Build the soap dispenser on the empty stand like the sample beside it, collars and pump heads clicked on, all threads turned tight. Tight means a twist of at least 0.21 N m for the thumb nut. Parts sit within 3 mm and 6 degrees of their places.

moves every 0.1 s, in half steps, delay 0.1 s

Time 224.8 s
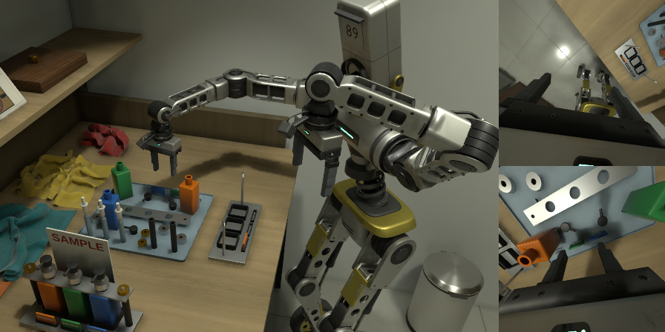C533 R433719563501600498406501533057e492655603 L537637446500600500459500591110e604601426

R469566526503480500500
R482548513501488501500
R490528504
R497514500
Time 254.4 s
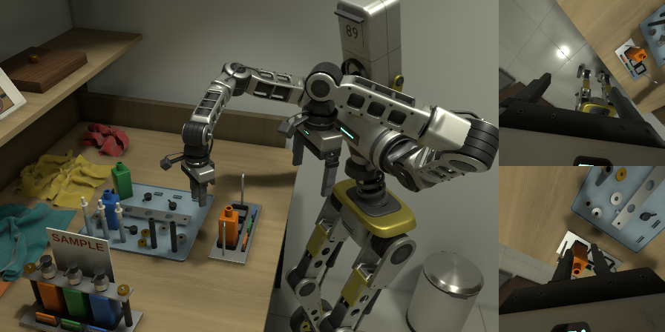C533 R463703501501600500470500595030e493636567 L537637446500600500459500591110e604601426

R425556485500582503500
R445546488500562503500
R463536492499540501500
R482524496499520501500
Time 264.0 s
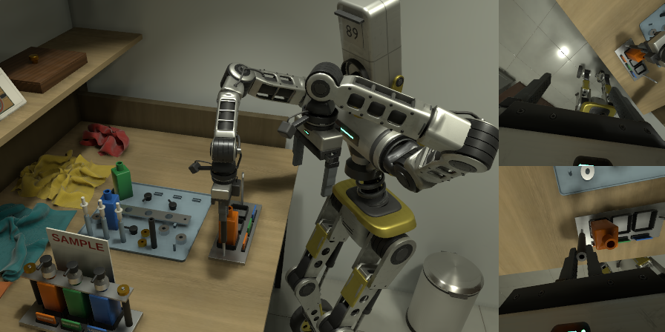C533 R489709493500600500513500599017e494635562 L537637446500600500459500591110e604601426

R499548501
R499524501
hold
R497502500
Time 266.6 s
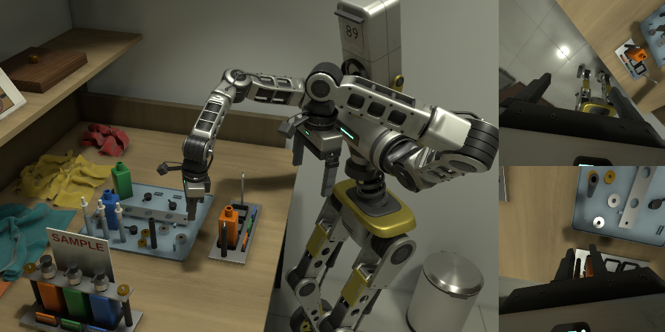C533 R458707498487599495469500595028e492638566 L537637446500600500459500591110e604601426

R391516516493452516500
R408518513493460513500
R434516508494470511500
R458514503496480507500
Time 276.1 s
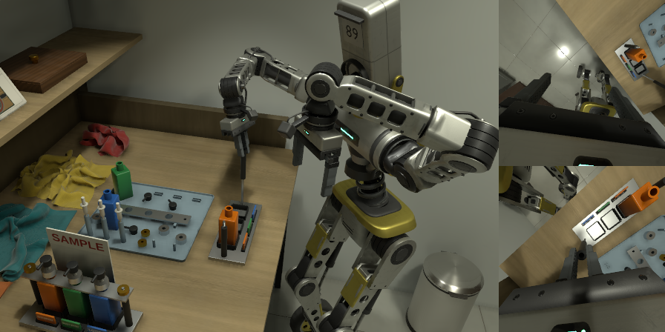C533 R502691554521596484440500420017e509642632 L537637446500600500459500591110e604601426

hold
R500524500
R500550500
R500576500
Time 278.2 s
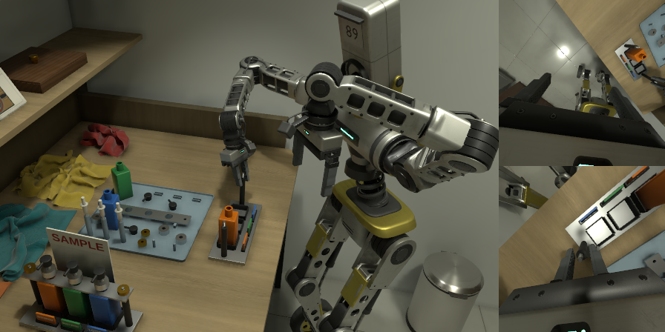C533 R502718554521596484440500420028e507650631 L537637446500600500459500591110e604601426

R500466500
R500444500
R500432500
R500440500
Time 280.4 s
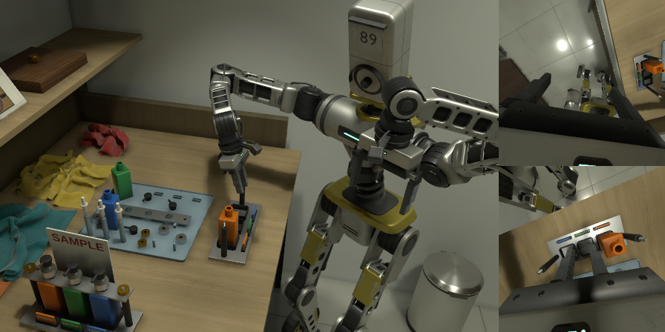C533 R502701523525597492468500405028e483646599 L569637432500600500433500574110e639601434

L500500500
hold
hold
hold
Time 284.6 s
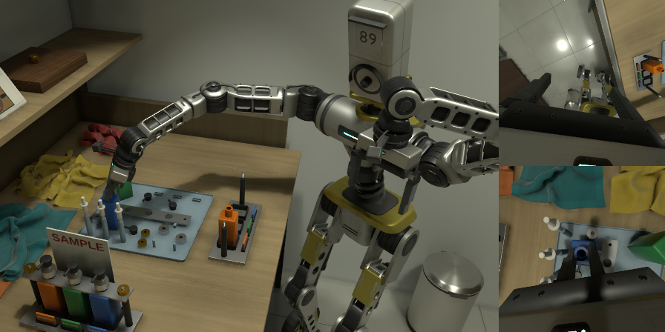C533 R397714525454588493485500599022e477651574 L569637432500600500433500574110e638601434

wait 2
R503488500500498500500
R506476500500494500500
R517462503500484500500
R534456503500470500500
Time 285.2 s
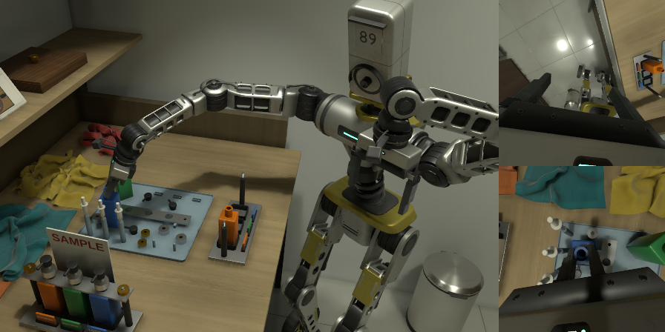C533 R400708525454588489476500597022e477648578 L569637431500600500433500574110e638601434

R555456504500450500500
R578462504500432500500
R596478505499416499500
R609492506499406499500
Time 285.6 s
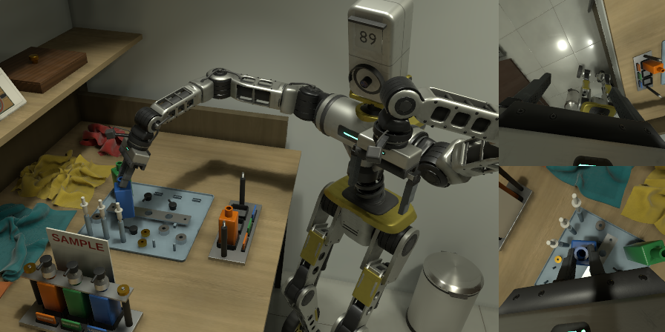C533 R415701526464588470436500577022e482647597 L569637432500600500433500574110e638601434

R616498508500402500500
R620500509500400500500
R622500513500398497500
R622500516500398497500
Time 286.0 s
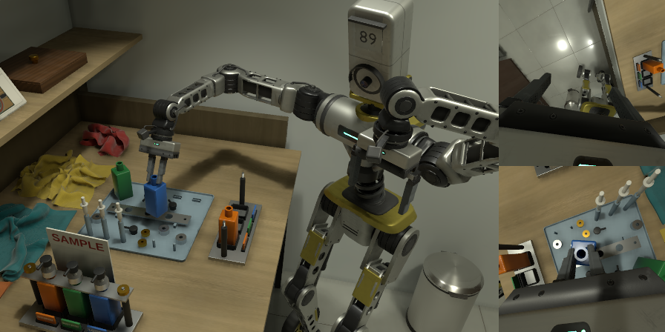C533 R444701529498588453400500503022e489650611 L569637432500600500433500574110e638601434

R622500516500398500500
R620500518500398500500
R619500522500398497500
R619500525500398497500
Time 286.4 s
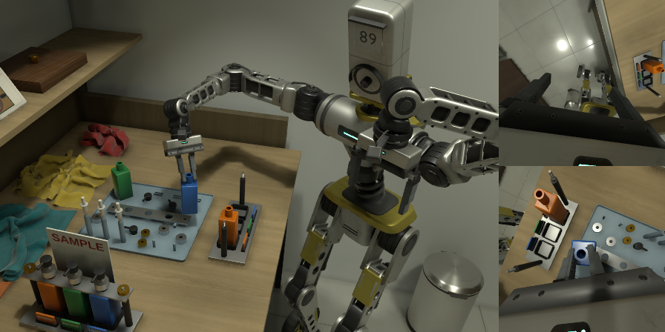C533 R470701533531588465425499433022e491651614 L569637432500600500433500574110e638601434

R618502526501400499500e494492492 Le501500501
R612502526501402499500
R598502523501412499500
R581508521501428499500
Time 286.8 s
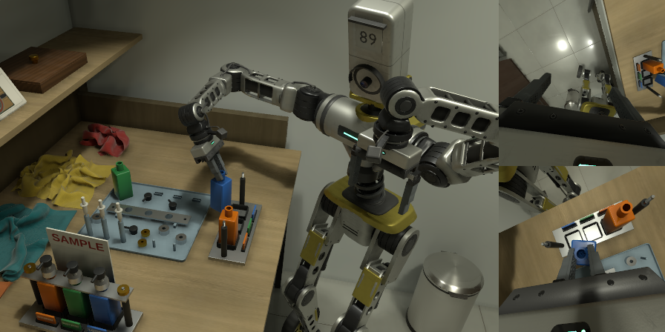C533 R491701538545589490478500402022e490650612 L569637432500600500433500574110e638601434

R558510515500448497500
R535510510499466499500
R517508506500482500500
R507506501
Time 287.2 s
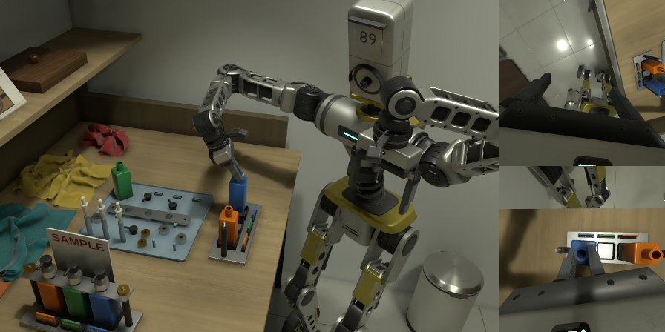C533 R500703541547588503507499400022e488650610 L569637432500600500433500574110e638601434

hold
R500502500
hold
hold
hold
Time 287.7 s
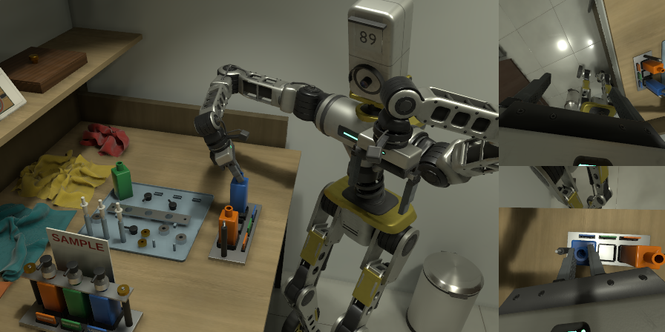C533 R500704541547588503507500400022e488650610 L569637432500600500433500574110e638601434

R499502501
R499506501500498500500
R499510501500496500500
R499510501
R500510500
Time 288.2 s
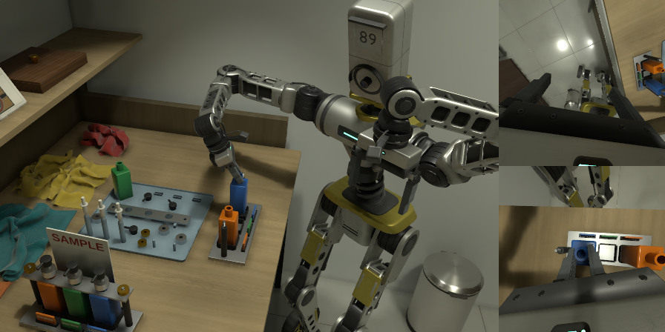C533 R500706541547588504509500400022e488650609 L569637432500600500433500574110e638601434

R500512500
R500512500
R500510500
R500510500
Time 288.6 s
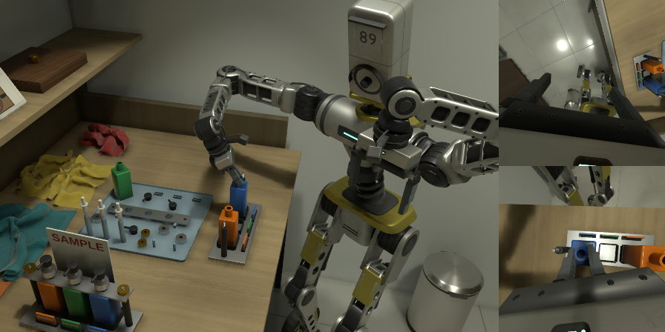C533 R500708541547588504509500400022e488651609 L569637432500600500433500574110e638601434

R499512499
R499512499
R500512500
R500510500
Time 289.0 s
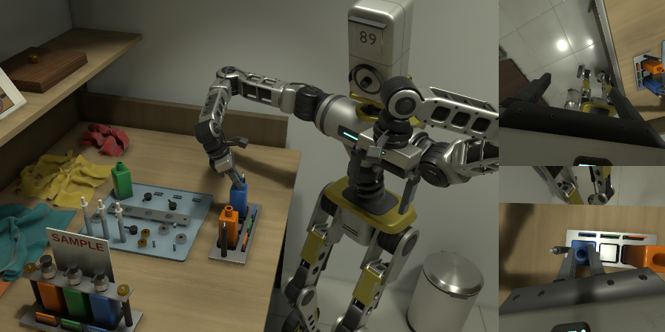C533 R500711541547588504509500400022e488651609 L569637432500600500433500574110e638601434

hold
hold
R500502500500500500511
hold
hold
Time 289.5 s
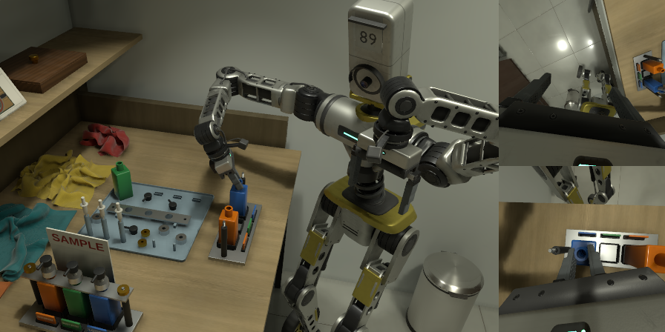C533 R500711541547588504509500400033e488651609 L569637432500600500433500574110e638601434

hold
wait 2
R500486500
R499470499500502500500
R492452500500508500500
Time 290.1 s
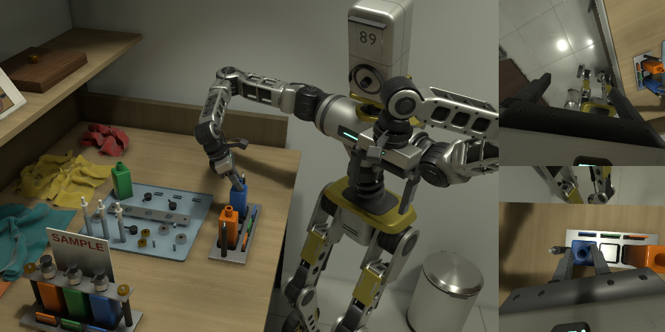C533 R500709541547588504508500400033e488651609 L569637432500600500433500574110e638601434

R482442504501516501500
R460444506500534503500
R439454508500556503500
R414476513501576504500
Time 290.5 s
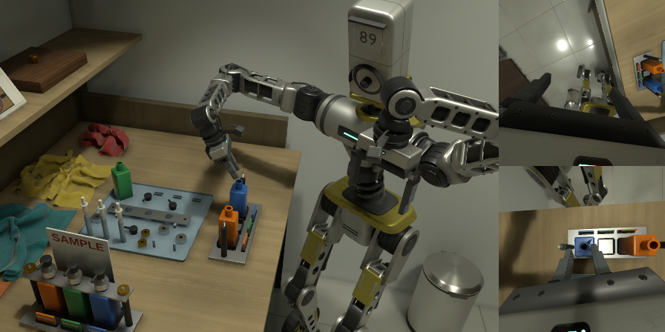C533 R493698542545589495488500401033e491650614 L569637432500600500433500574110e638601434

R394496516503592506500
R383508519504600507500
R379512521507604507503
R376512524509606506500
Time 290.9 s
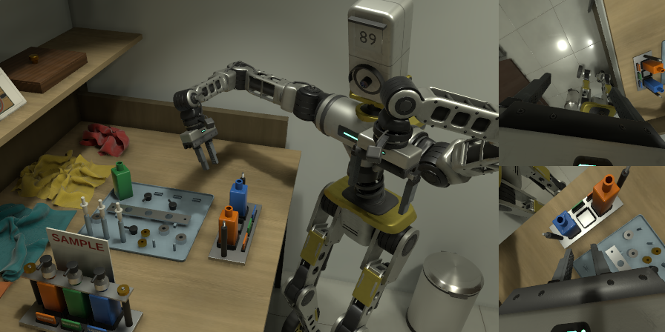C533 R470697546528591470427500432033e497651621 L569637432500600500433500574110e638601434

R374510525507604504500
R376512526507604504500
R377512528509606503500
R377512531508606500500
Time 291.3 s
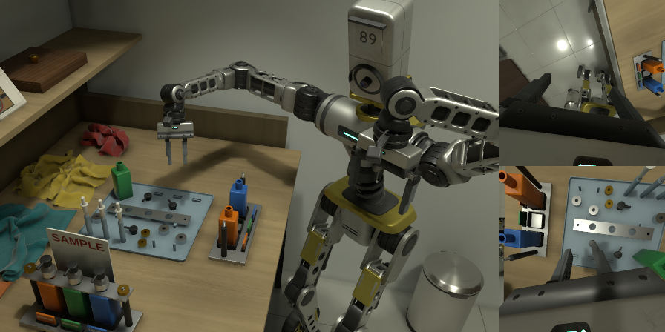C533 R443699551499593464400501505036e496651620 L569637432500600500433500574110e638601434

R377512531507604499500e466488458 Le500500500
R379512532508604497500
R381508532508604497500
R396514529507594496500
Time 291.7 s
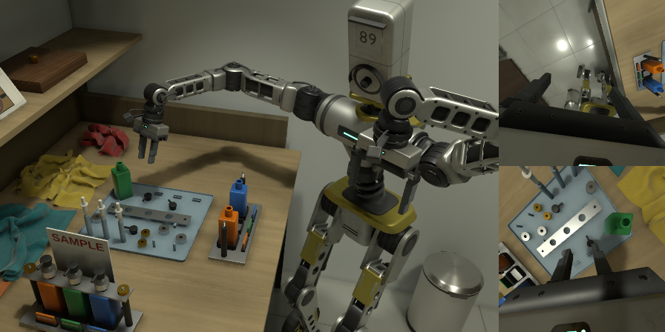C533 R413702560477596483442501581036e487649608 L569637432500600500433500574110e638601434

R411516525504580496500
R435516517503560497500
R459516510503538500500
R479512504501520501500
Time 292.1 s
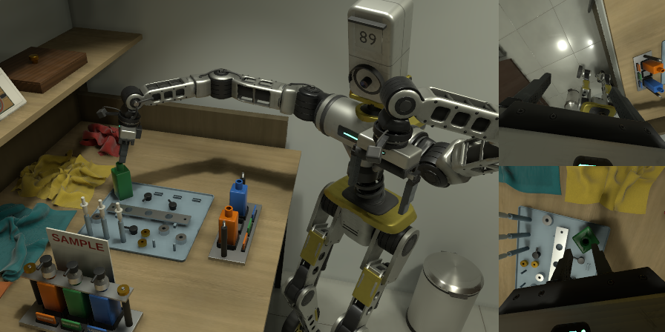C533 R398705564475597496485501599036e480649591 L569637432500600500433500574110e638601434

R492510500
hold
hold
hold
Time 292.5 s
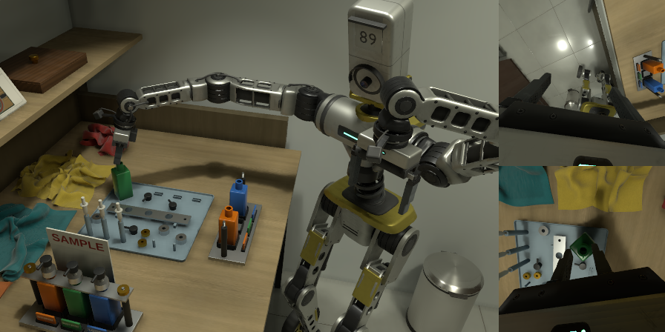C533 R397706564474597497488500599036e479649590 L569637432500600500433500574110e638601434

hold
hold
R501508501500502500500
R503516500
R503530500501502499500
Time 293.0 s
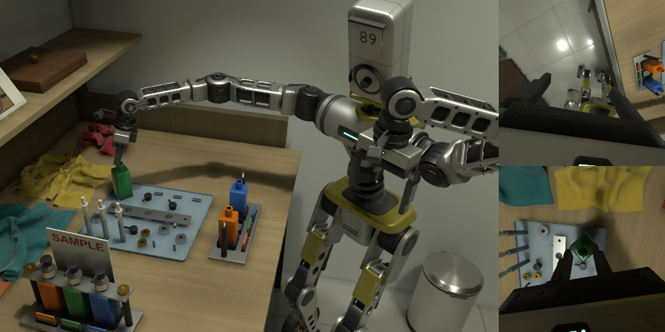C533 R398709564474597497489500599036e480650590 L569637432500600500433500574110e638601434

R501538501501502499500
R500532500
R500518500
hold
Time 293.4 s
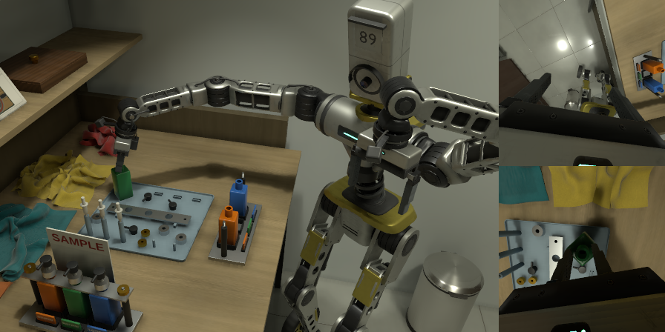C533 R398714565475597498490500600036e479652589 L569637432500600500433500574110e638601434

hold
R500500500500500500483
hold
hold
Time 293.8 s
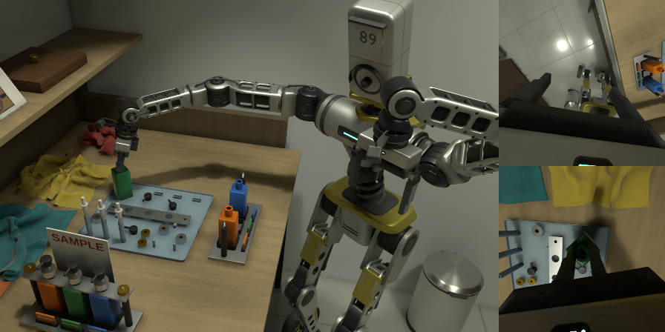C533 R398714565475597498490500600022e479653589 L569637432500600500433500574110e638601434

hold
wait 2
R501488499
R506474497500496500500
R521462490500486500500
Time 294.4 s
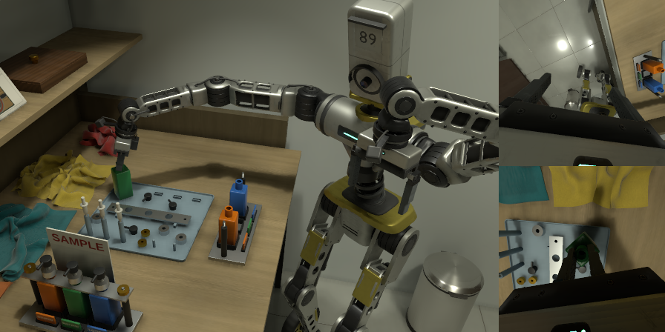C533 R399711564475597497488499599022e480651590 L569637432500600500433500574110e638601434

R541454481500472500500
R566456470500454500500
R589464461499438499500e530488569
R606478453499428499500e536492566
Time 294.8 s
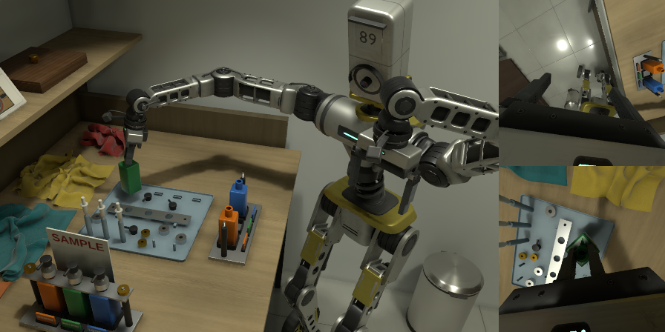C533 R412703558476597490457499591022e485648604 L569637432500600500433500574110e638601434

R617490447499420499500
R624498445500416497500
R624500445500414497500
R627502445500414497500
